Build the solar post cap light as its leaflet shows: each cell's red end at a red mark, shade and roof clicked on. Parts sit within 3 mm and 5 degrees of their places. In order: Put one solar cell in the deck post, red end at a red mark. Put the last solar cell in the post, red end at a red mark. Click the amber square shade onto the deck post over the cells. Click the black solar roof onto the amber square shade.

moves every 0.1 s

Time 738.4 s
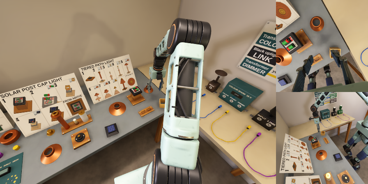C545 R532651401499600500598501521074e533532327

R548516482499513499500
R535525487499512500500
R523532492500511500500
R511529496500509499500
R503521499500506499500
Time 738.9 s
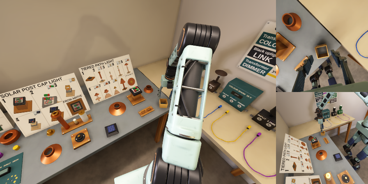C545 R549665395500600500600500499074e540536329

R500511500
hold
hold
hold
hold
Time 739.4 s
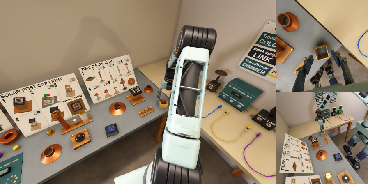C545 R549667395500600500600500497074e540537330

R499507500
R499514500
R499517500
R500517500
R500513500
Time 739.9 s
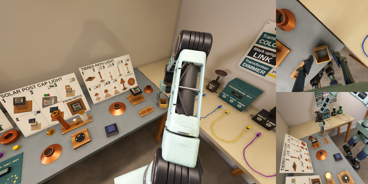C545 R549675395500600500600500497074e540541333

R500509500
hold
R500501500
R500500500500500500469
hold
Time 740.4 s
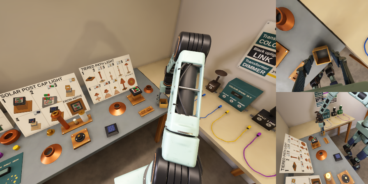C545 R549676395500600500600500497068e540542334

hold
hold
hold
hold
hold
